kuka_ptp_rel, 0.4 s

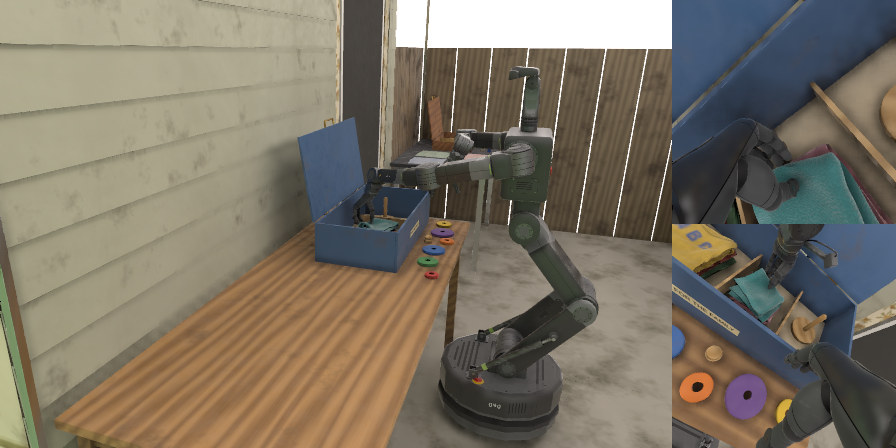R joints 85 39 -86 138 62 -97 96, 318 -98 978, -21 0 -98, 98 1 -21, 96, tips 15 -12 123, 21 105 124, 4 107 126, -13 107 122, -28 104 102. L joints 77 1 -87 37 65 -63 41, 634 32 845, -27 0 -96, -96 0 27, 24, tips 15 -27 124, 21 -66 125, 4 -66 125, -12 -67 122, -28 -69 109. Torso joints 318. Base. Camera -21 2176 1572, 33 -89 -31, -94 -35 1

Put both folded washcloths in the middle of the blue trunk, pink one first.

R: PTP_REL {A1 0.04, A2 -0.02, A3 0.04, A4 0.01, A5 0.06, A6 -0.03, A7 0.01}
L: PTP_REL {A1 1.00, A2 4.29, A3 -1.51, A4 9.97, A5 -4.03, A6 0.19, A7 7.21}
L: GRIP(33.6)
L: SET_thumb({thumb_x 0.3, thumb_y 2.8, thumb_z 0.0})
L: SET_index({index_x 0.0, index_y -4.1, index_z 0.0})
L: SET_middle({middle_x 0.0, middle_y -3.8, middle_z 0.0})
L: SET_ring({ring_x 0.0, ring_y -3.9, ring_z 0.0})
L: SET_little({little_x 0.0, little_y -3.9, little_z 0.0})
